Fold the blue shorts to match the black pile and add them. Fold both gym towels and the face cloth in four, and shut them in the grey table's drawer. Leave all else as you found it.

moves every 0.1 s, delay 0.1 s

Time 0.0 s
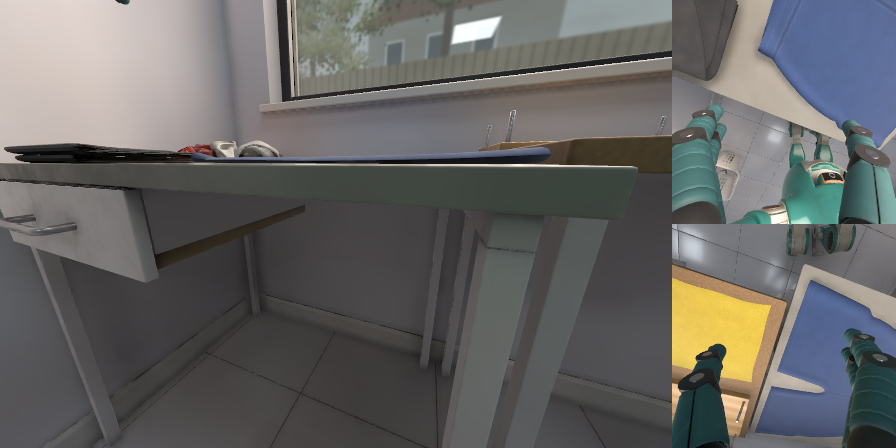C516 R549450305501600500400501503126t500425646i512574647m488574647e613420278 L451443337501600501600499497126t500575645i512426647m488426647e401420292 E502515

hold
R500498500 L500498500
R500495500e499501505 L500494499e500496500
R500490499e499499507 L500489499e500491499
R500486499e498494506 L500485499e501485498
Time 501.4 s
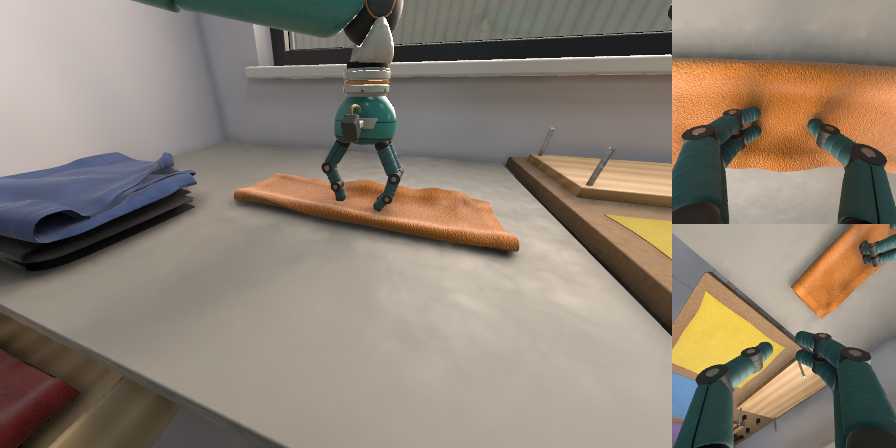C532 R563490294507598521451485586024t500479645i512520646m488520646e621446242 L508538335502600500407502538050t500535645i512467646m488467646e435469314 E514532

Lt500495500i500505500m500505500
Lt500495500
Lt500495500i500505500m500505500
Lt500495500m500505500
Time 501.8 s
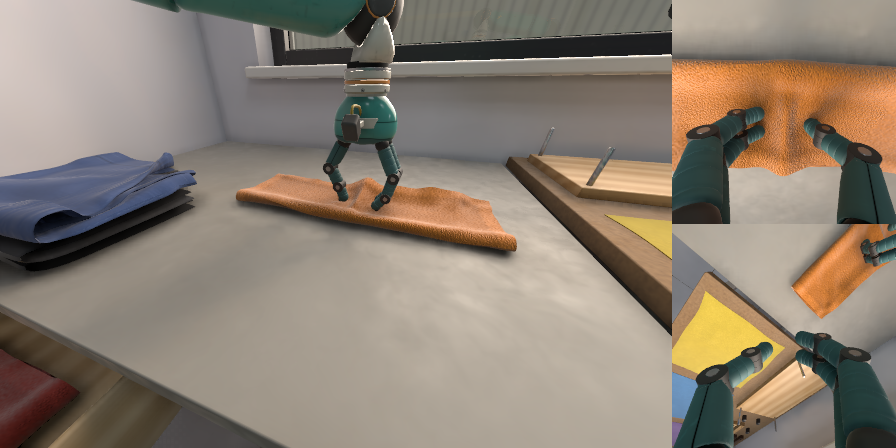C532 R563490294507598521451485586024t500479645i512520646m488520646e621446242 L508538335502600500407502538042t500530645i512471646m488471646e435469314 E514532

Lt500495500i500505500
Lt500495500m500505500
Lt500495500i500504500m500505500
Lt500495500i500504500
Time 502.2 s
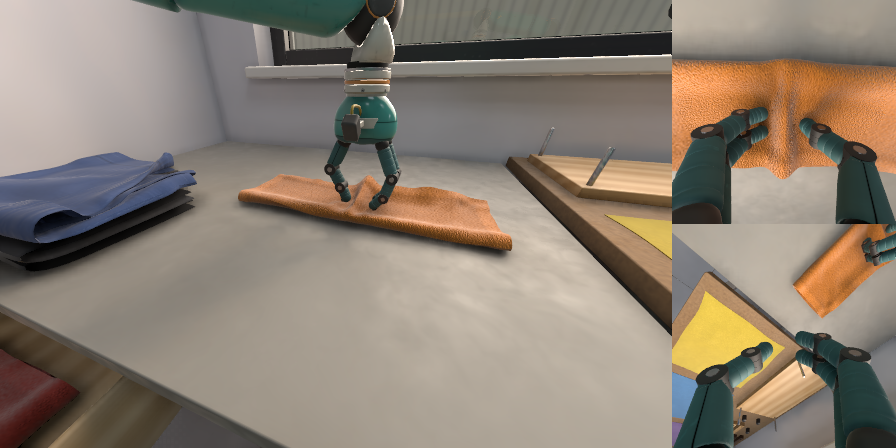C532 R563490294507598521451485586024t500479645i512520646m488520646e621446242 L508538335502600500407502538033t500525646i512475646m488475646e435469314 E514532

Lt500495500i500504500m500505500
Lt500495500i500504500
Lt500495500i500504500m500504500
Lt500495500i500504500m500504500
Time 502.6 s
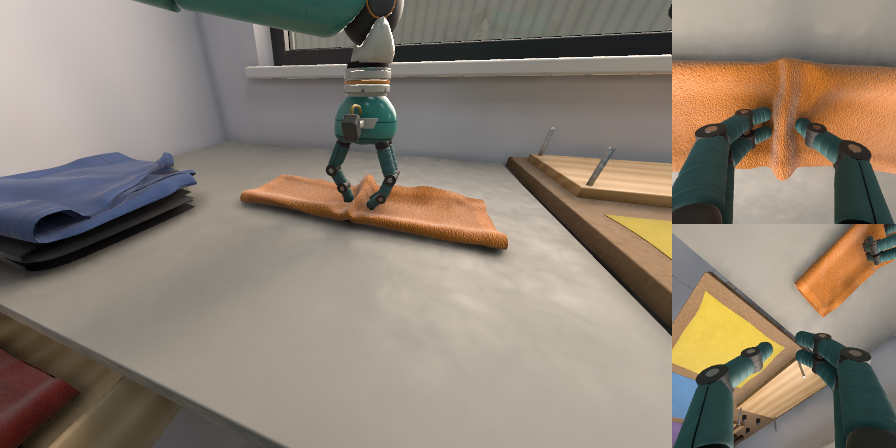C532 R563490294507598521451485586024t500479645i512520646m488520646e621446242 L508538335501600500407501538025t500520646i512479646m488479646e435469314 E514532

Lt500495500m500504500
Lt500495500i500504501m500504501
Lt500494500m500505500
Lt500494500i500504501m500505500
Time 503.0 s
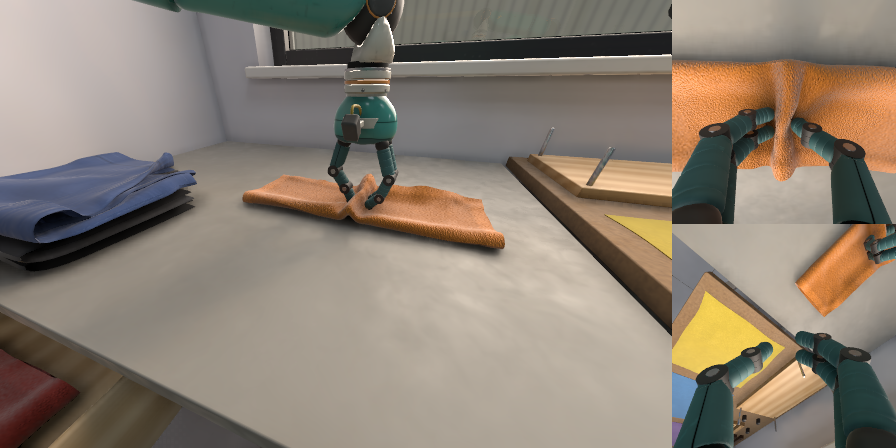C532 R563490294507598521451485586024t500479645i512520646m488520646e621446242 L508538335501600500407501538017t500516646i512482646m488482647e435469314 E514532

Lt500494500i500505500m500506500
Lt500494500i500506500m500506500
Lt500493499i500506499m500506499
Lt500498499i500506499m500507499
Li500507499m500503499
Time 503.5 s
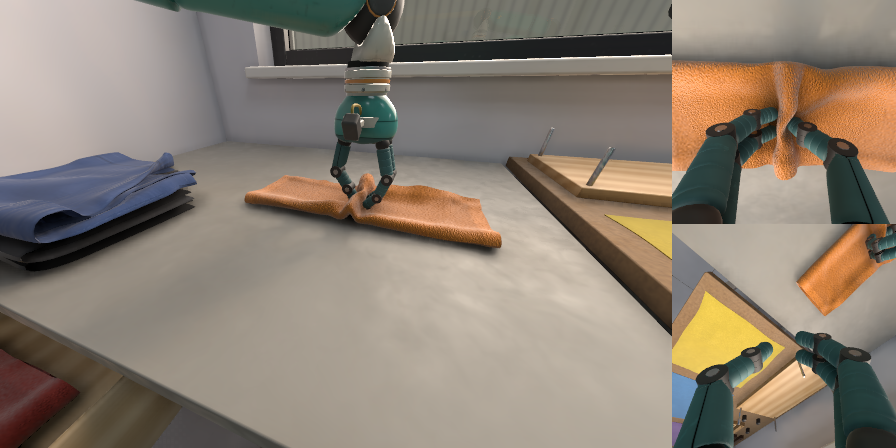C532 R563490294507598521451485586024t500479645i512520646m488520646e621446242 L508537335502600500407502538009t500512647i512486647m488486648e435469314 E514532

Lt500491496i500506498m500506498
L499503500t500478490i500514494m500515494
Lt500468482i500522489m500523489
L499503500t500466478i500524487m500526486
Lt500468479m500526487
L499503500
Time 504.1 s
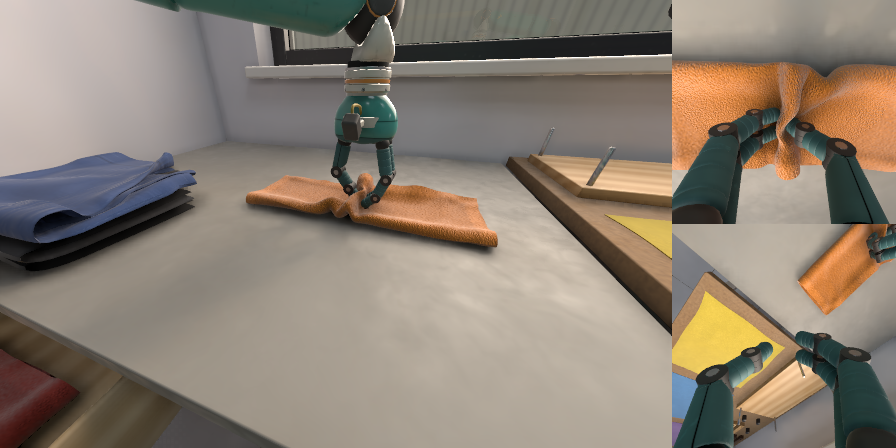C532 R563490294507598521451485586024t500479645i512520646m488520646e621446242 L508538335501600500407501538004t500509646i512489646m488488646e435469314 E514532

hold
L499504500
hold
hold
hold
hold
L499503500
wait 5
L499504500
hold
hold
hold
L499503500
hold
hold
hold
L499504500
hold
hold
hold
hold
L499500500
L499495500
L499489500
L500482500
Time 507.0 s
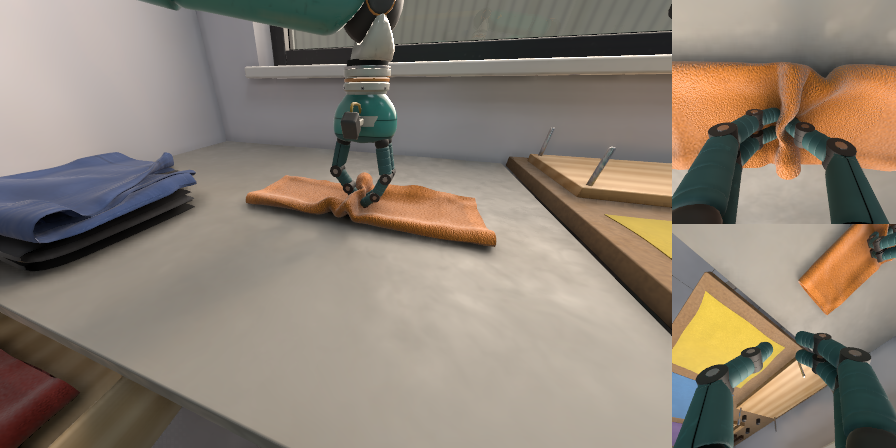C532 R563490294507598521451485586024t500479645i512520646m488520646e621446242 L507537335501600500407501538004t500509645i512489646m488488646e435469314 E514532

L500477500
L500474500
L499473500
L499473499
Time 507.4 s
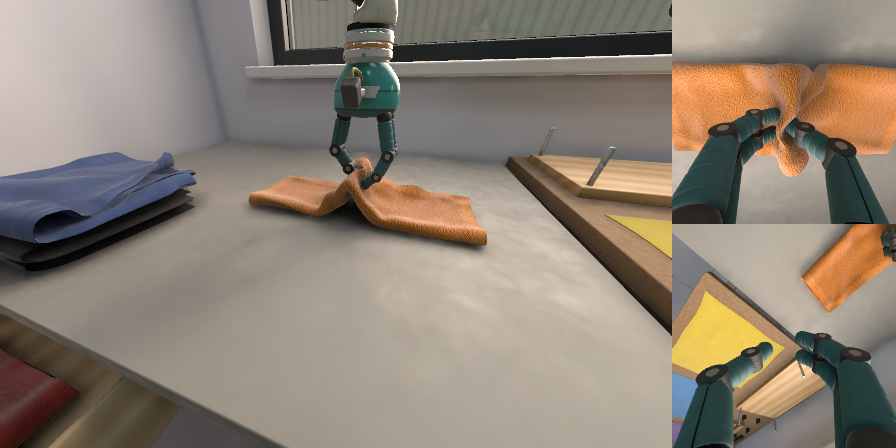C532 R563490294507597521451485586024t500479645i512520646m488520646e621446242 L507528335501600500407501538004t500509645i512489646m488488646e434464314 E514532

L499472499
L499473499
L499473500
L499473499
